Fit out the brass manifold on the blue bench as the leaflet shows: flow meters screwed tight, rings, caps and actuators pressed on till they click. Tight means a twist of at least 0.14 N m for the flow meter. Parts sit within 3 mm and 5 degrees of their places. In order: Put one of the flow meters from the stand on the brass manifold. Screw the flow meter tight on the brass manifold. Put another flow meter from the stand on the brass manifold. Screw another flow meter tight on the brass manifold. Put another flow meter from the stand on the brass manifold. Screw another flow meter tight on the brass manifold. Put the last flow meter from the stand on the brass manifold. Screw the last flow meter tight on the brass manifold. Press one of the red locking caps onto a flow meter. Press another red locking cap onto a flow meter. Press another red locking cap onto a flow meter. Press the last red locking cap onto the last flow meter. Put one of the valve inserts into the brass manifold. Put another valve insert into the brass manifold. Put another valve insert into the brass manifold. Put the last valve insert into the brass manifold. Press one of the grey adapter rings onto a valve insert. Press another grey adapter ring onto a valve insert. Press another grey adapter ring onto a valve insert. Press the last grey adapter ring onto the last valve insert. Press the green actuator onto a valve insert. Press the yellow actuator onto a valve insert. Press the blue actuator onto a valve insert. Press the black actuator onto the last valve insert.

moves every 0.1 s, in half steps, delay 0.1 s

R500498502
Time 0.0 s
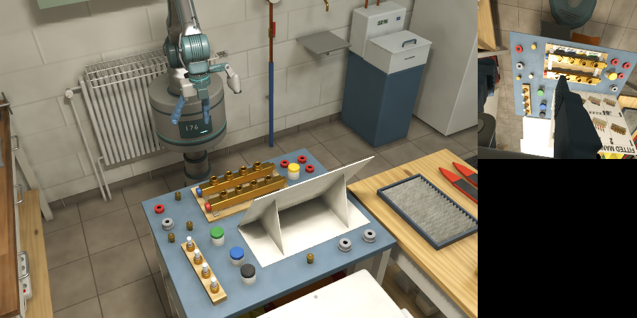C539 R462698546501600500595499530090e439597631

B503497502
B510490506
B520481511
B530473516
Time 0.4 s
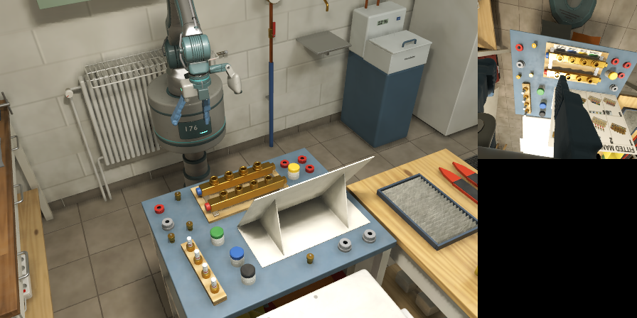C539 R462698542500600500595500531090e437597625

B538466520
B543461523
B545458525
B545458525
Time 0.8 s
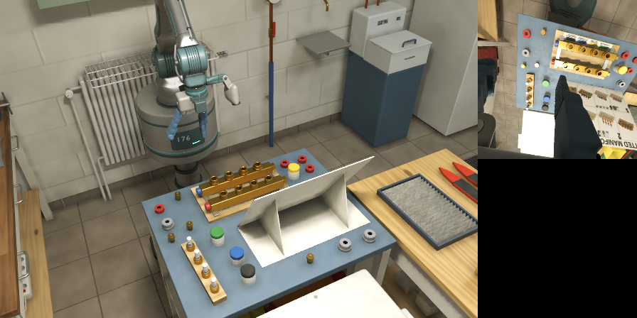C539 R461698522500600500593500538090e430597604

B543461524
B538466521
B531472517
B521480512
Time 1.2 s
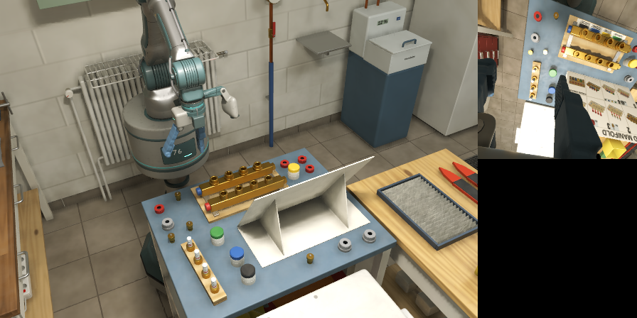C539 R461698504501600500590499543090e426597585

B511489506
hold
hold
hold
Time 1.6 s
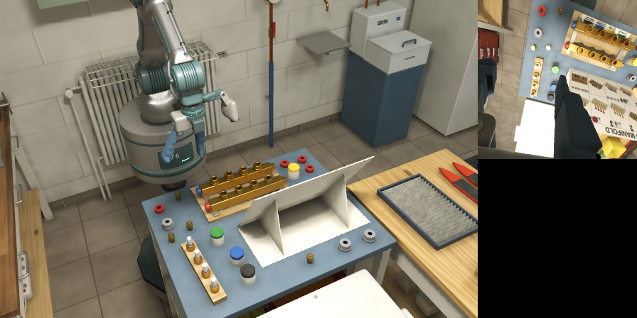C539 R461698502501600500590499544090e425597582

hold
hold
hold
hold
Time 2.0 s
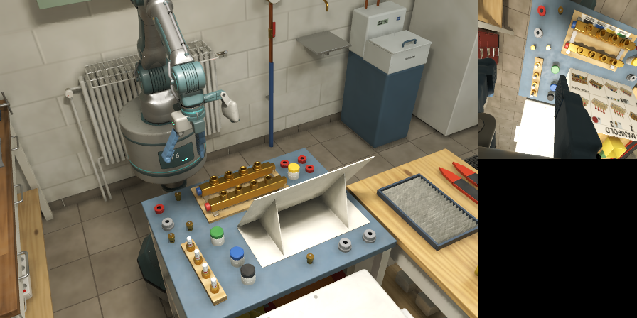C539 R461698501501600500590499544090e425597581

R498500502
R500510502e503514495
R500524502e501530496
R498540502e501542496
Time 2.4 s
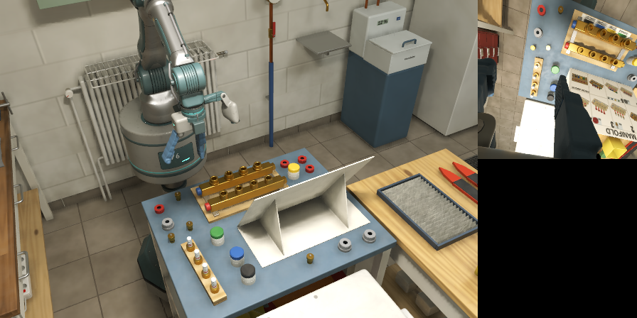C539 R461701502501600500590499544090e425600581

R498548502e503546494
R498550502e503546494
R500542502e503544495
R500536502e502542498
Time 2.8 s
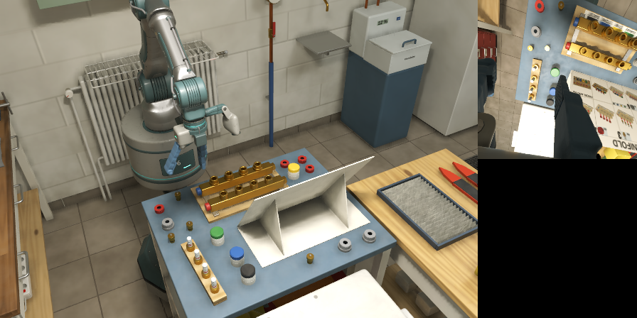C539 R461712501501600500590499544090e425609581

R499526504e500540500
R499512504e500528500
hold
hold
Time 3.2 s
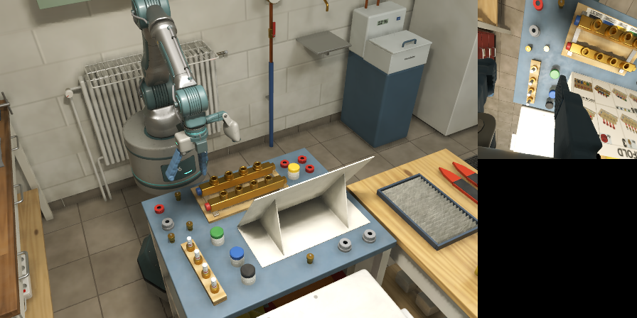C539 R461716502501600500590499544090e425615582

hold
hold
R491506481500500500460
R484514460498502500460
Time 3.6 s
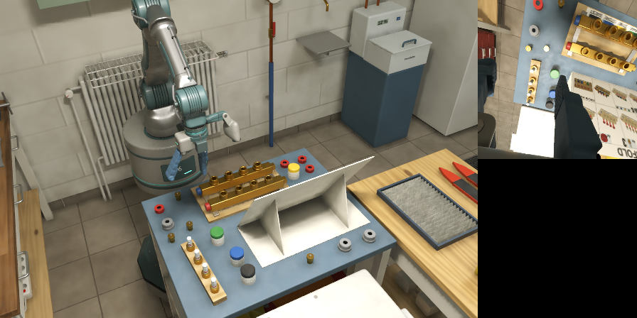C539 R461716500500600500590500544090e425615580

R481532452498504500460
R484550458500506500460
R482570456502512502468
R479586450500516502500
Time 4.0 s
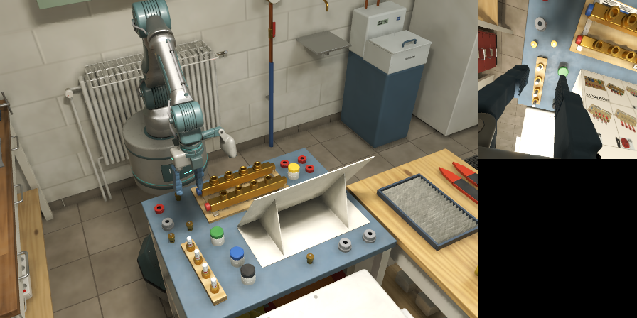C539 R457727490500600501592500539034e427621569

R477594449498516500500
R477594453498514498500
R485586464
R493576477498504500500
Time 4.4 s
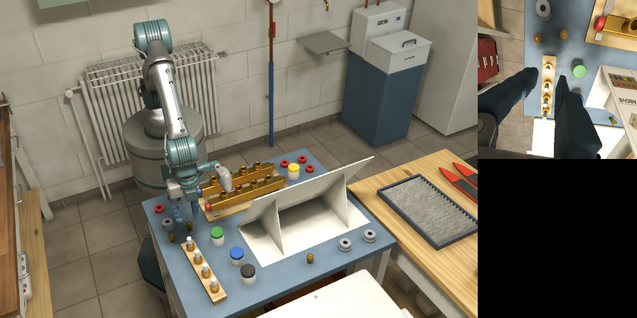C539 R453747479500600501595499530034e428631555

R499556490
R500538498
R500518502
hold
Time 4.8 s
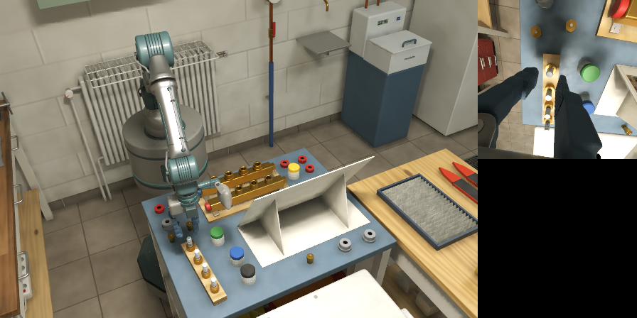C539 R453757477500600501596500529034e430636550

hold
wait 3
R501494504
hold
hold
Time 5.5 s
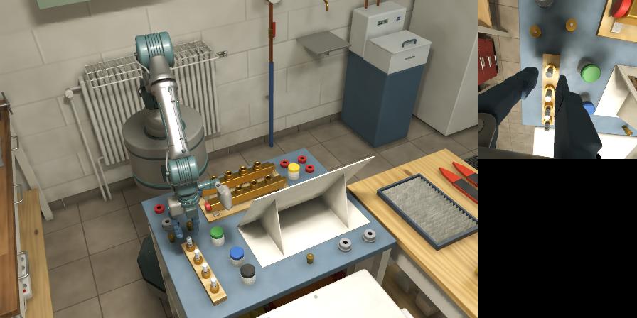C539 R453756477500600500596500530034e430635550

hold
R498524502
R496548503
R498562500
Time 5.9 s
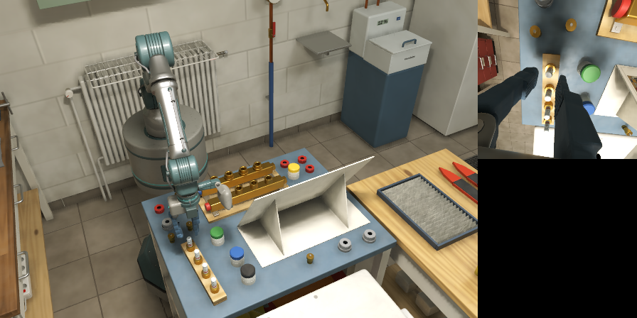C539 R453760478500600501596500530034e430638548

R500562502
R501556504
R499544504
R496522501
